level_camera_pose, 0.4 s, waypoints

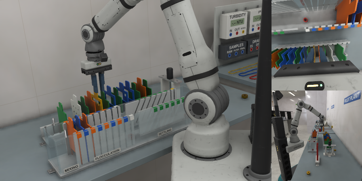R -174 420 1181, 0 100 -1, -84 -1 -55, 17. Base. Camera 1422, -2 35 94, 100 7 0
R456605545500600499416499445017 B500500500

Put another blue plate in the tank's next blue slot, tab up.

R463606575500600499416499445017
